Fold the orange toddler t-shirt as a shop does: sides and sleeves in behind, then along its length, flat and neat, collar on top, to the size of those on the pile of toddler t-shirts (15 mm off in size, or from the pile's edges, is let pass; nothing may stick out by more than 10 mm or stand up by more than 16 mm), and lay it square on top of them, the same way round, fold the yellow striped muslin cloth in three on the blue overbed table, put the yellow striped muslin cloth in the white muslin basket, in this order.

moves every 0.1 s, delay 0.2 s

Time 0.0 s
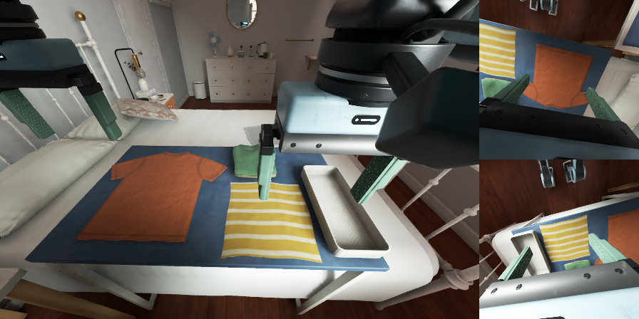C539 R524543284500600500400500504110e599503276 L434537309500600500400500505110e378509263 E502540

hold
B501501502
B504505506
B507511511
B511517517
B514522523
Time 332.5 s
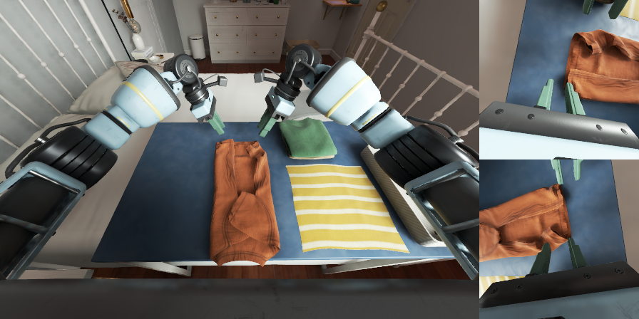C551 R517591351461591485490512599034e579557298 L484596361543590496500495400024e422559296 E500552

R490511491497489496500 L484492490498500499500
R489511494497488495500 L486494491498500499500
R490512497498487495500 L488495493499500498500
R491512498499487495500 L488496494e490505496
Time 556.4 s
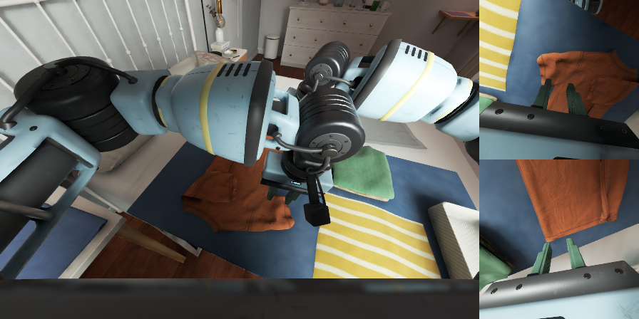C551 R540589351491597521412482544030e604539291 L524589291493600502403493523030e450532299 E500552

hold
hold
hold
R501502500500500500504 L501502500500499500504
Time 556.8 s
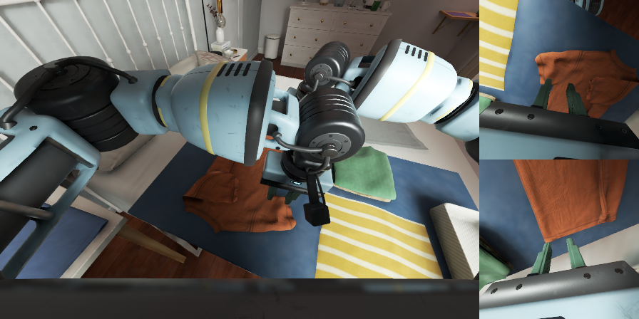C551 R540589351491597520412482544030e604539291 L524589291493600502403493523030e451532299 E500552

R502504500499500499500 L504504499500498500500
R503506500499500498500 L506505498500497499500
R504508500499500498500 L506506497500497499500
R505509500499500498500 L507507497500496499500
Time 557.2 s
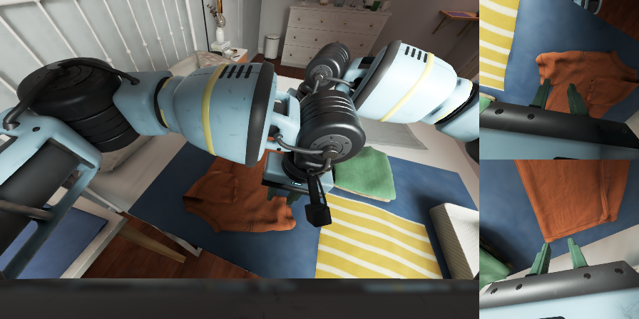C551 R541590351492598520412484544034e604540291 L525590290494600502403493521034e452533298 E500552

R506510500499501498500 L509508497500496499500
R505510499498501498500 L509509497500496499500
R505510499498500498500 L509509497500495499500
R505509500499500498500 L509509496500495499500
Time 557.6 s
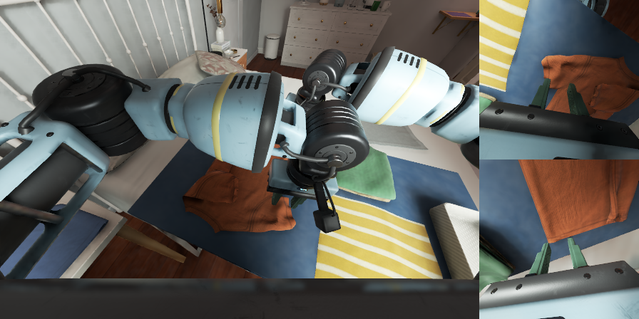C551 R543594351495598518412487545034e604541291 L528593289495600502401495516034e455535298 E500552

R506509500499501497500 L509509496500496499500
R505509500 L508508497500496499500
R504508500499500498500 L507507498500496499500
R504507500 L506505498500497500500
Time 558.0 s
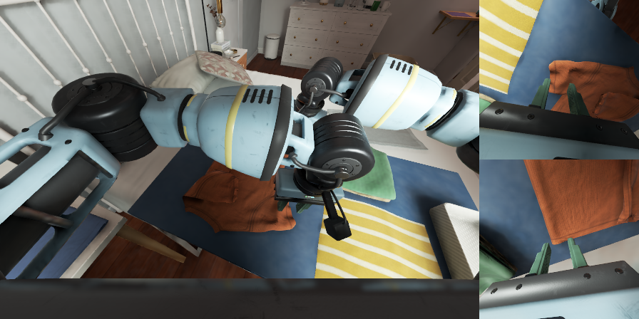C551 R545598351499599516412491546034e604543291 L532597288496600501400496509034e458537298 E500552

R502505500499500499500 L504504498500498500500
L502502499
R500500500
L500500500
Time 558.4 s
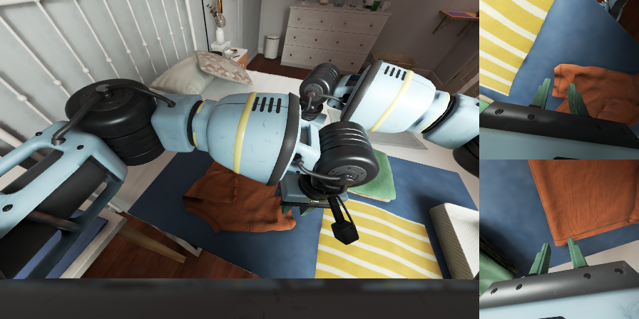C551 R547601351500599515412493546034e603543291 L534599287497600501400496505034e460538297 E500552

hold
R500500500500500500496 L500500500500499500497
R500502500 L500502499
R500503501 L500503499500498500500
R500505501 L499505499500497500500
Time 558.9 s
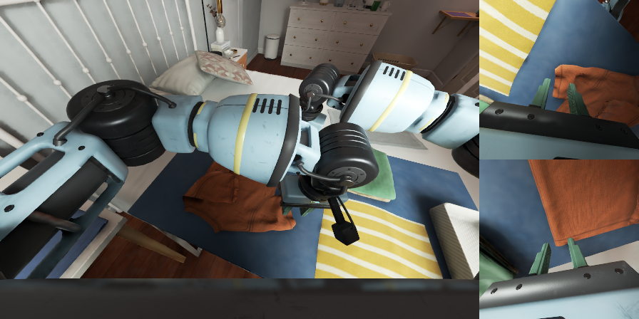C551 R547601351500599515411494546030e604543291 L535599287497600501400497504031e460539297 E500552

R499506500 L499507499501497500500
R500507500 L500508498501497500500
R500507500 L500509498500497499500
R500507500 L500510499500498499500
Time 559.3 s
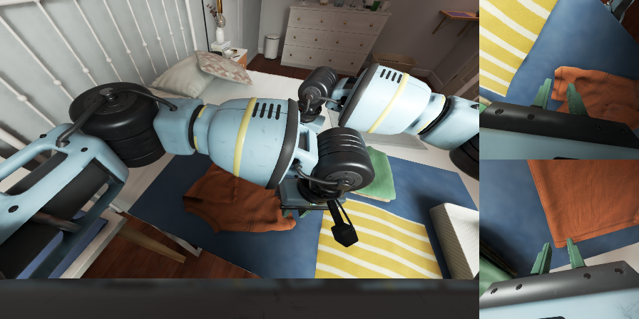C551 R546603351500599515411494546030e603545291 L534602286497600502400497500031e460540297 E500552

R500506500 L500510500500499500500
R500505500 L500508500
R500504500 L500507500
L500504500
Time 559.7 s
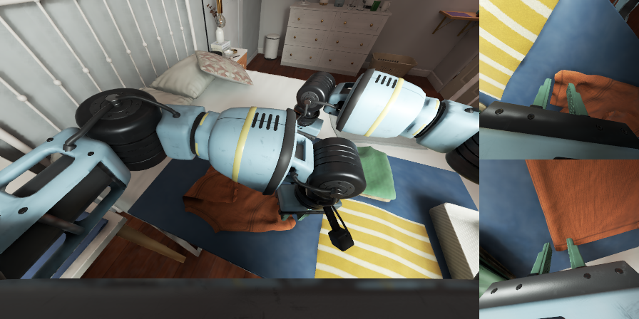C551 R547606351500599515411494546030e603546291 L534606286497600501400497497031e460542297 E500552

hold
hold
R500501500 L500501500
R500502501
R500503501 L500502500
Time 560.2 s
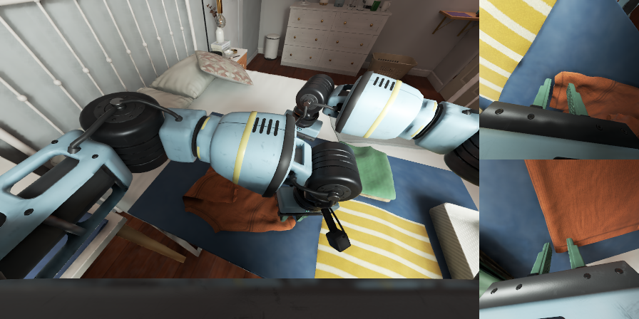C551 R546607351500599515411494546030e603546291 L534607286497600502400497498031e460543297 E500552

R500503500 L500503500
R500503500 L500503500
R500503500 L500502500
R500503500 L500502500
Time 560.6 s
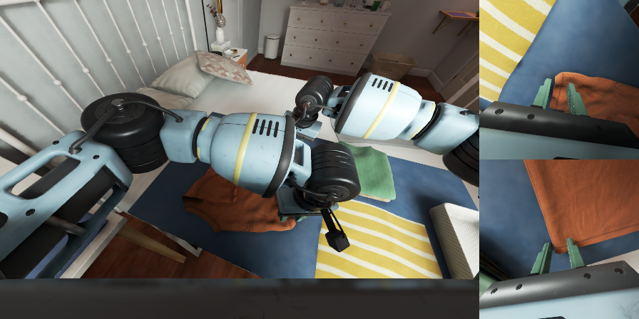C551 R546608351500599515411493546030e603547291 L534608286497600501400497498031e460543297 E500552

R500504500 L500503500
hold
hold
hold
